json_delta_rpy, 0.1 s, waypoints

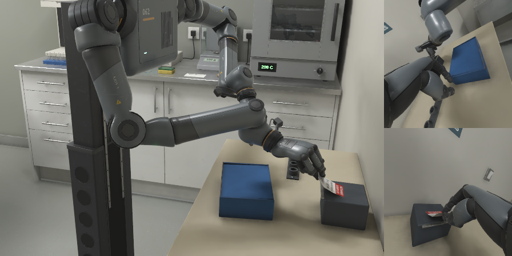R 632 -20 119, 60 11 -79, 74 -45 50, 0, tips 17 38 123, 24 49 124, 6 44 69, -13 40 61. L 391 137 117, 13 -12 -99, -70 70 -17, 4, tips 17 -32 124, 25 -60 125, 6 -44 75, -13 -40 67. Base. Camera 757 -1067 613, -41 85 -35, 90 44 1

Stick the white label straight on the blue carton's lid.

{"right": {"position": {"x": -2.6, "y": -0.3, "z": 32.1}, "thumb": {"thumb_x": 1.0, "thumb_y": 2.0, "thumb_z": -1.0}, "index": {"index_x": 0.0, "index_y": -2.1, "index_z": 0.0}, "middle": {"middle_x": 0.0, "middle_y": 0.0, "middle_z": -2.2}, "ring": {"ring_x": 0.0, "ring_y": 1.0, "ring_z": -3.1}}, "left": {"position": {"x": 0.0, "y": -0.1, "z": -0.2}, "rotation": {"roll": 0.0, "pitch": 0.1, "yaw": 0.3}, "thumb": {"thumb_x": 0.8, "thumb_y": 0.5, "thumb_z": -0.6}, "index": {"index_x": 0.4, "index_y": -0.2, "index_z": 0.1}, "middle": {"middle_x": 0.0, "middle_y": 0.6, "middle_z": -0.4}, "ring": {"ring_x": 0.0, "ring_y": 0.0, "ring_z": 0.1}}}
